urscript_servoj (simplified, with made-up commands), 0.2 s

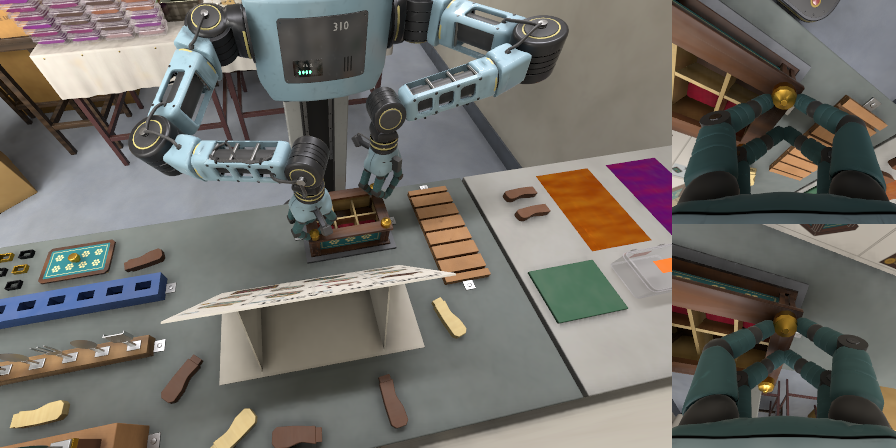R joints 66 32 -72 103 76 -103 143, 426 -94 89, -9 -2 -100, 26 -97 0, 17, tips 17 -15 129, 19 18 131, -19 5 127, -19 -5 127. L joints 97 36 -106 127 -98 80 -147, 356 92 90, 9 5 -99, -52 85 -1, 17, tips 19 16 129, 19 -17 130, -19 -5 126, -19 5 126. Torso joints 671. Base. Camera 840 -119 691, -56 11 -82, 20 98 -1
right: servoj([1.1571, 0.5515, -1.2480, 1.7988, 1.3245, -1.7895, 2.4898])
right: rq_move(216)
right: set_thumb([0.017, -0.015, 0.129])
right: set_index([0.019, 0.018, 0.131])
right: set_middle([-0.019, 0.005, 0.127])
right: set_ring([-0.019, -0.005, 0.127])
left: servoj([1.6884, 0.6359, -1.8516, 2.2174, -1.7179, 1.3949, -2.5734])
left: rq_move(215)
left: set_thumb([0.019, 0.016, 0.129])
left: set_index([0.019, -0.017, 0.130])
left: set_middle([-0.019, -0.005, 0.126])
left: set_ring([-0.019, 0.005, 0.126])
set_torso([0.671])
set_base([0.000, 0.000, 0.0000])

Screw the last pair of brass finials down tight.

right: servoj([1.1475, 0.5457, -1.2417, 1.7946, 1.3178, -1.7933, 2.5855])
right: rq_move(249)
right: set_thumb([0.018, 0.011, 0.115])
right: set_index([0.019, -0.024, 0.103])
right: set_middle([-0.019, -0.023, 0.106])
right: set_ring([-0.019, 0.022, 0.106])
left: servoj([1.6854, 0.6266, -1.8575, 2.2190, -1.7229, 1.3848, -2.6621])
left: rq_move(251)
left: set_thumb([0.018, -0.010, 0.115])
left: set_index([0.019, 0.024, 0.103])
left: set_middle([-0.019, 0.021, 0.107])
left: set_ring([-0.019, -0.021, 0.107])
set_base([0.000, 0.000, -0.0004])
